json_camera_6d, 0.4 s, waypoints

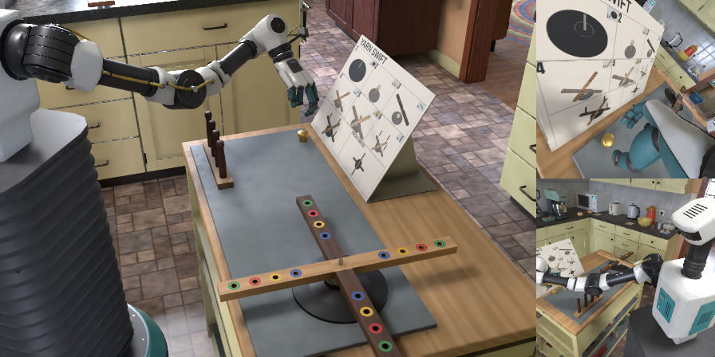R 93 -197 1617, 3 83 55, 64 41 -65, 47, tips 15 16 124, 24 77 125, 6 78 125, -10 40 66, -22 39 59. Base. Camera 841, -3 -83 -55
{"arm": {"position": [0.093, -0.197, 1.617], "rotation": [0.769, -0.372, 0.519, 0.638, 0.407, -0.654], "gripper": 0.047, "thumb": [0.015, 0.016, 0.124], "index": [0.024, 0.077, 0.125], "middle": [0.006, 0.078, 0.125], "ring": [-0.010, 0.040, 0.066], "little": [-0.022, 0.039, 0.059]}, "base": [0.000, 0.000, 0.000]}

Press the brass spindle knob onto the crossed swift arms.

{"arm": {"position": [0.093, -0.197, 1.617], "rotation": [0.769, -0.373, 0.519, 0.639, 0.407, -0.653], "gripper": 0.055, "thumb": [0.015, -0.001, 0.125], "index": [0.019, 0.097, 0.127], "middle": [0.005, 0.049, 0.102], "ring": [-0.010, 0.041, 0.065], "little": [-0.021, 0.039, 0.059]}, "base": [0.000, 0.000, 0.000]}
